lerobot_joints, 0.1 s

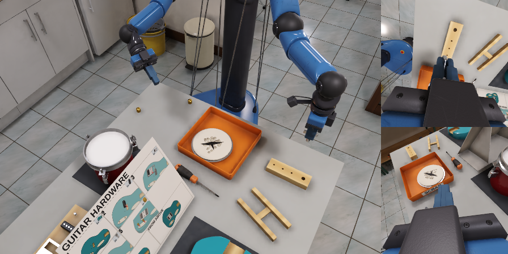R joints -13 16 78 58 -66 -71, 580 80 222, 26 86 -45, 96 -29 0, 0. L joints 50 42 60 0 -102 52, 457 666 235, 0 0 -100, 98 21 0, 8. Torso joints 830. Base. Camera 1191 810 1100, -46 -42 -78, -64 76 -3
{"right_j1.pos": -13.2, "right_j2.pos": 15.9, "right_j3.pos": 78.3, "right_j4.pos": 58.2, "right_j5.pos": -65.6, "right_j6.pos": -71.2, "right_grip.pos": 0, "left_j1.pos": 50.0, "left_j2.pos": 41.9, "left_j3.pos": 60.2, "left_j4.pos": 0.0, "left_j5.pos": -102.4, "left_j6.pos": 51.9, "left_grip.pos": 8, "t1.pos": 829.9, "forward.pos": 0.0, "left.pos": 0.0, "turn_left.pos": 0.0}

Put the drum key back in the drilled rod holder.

{"right_j1.pos": -13.1, "right_j2.pos": 16.0, "right_j3.pos": 78.2, "right_j4.pos": 58.3, "right_j5.pos": -65.7, "right_j6.pos": -71.3, "right_grip.pos": 0, "left_j1.pos": 49.9, "left_j2.pos": 41.8, "left_j3.pos": 60.4, "left_j4.pos": 0.0, "left_j5.pos": -102.5, "left_j6.pos": 52.0, "left_grip.pos": 0, "t1.pos": 829.9, "forward.pos": -3.0, "left.pos": 30.3, "turn_left.pos": -1.9}
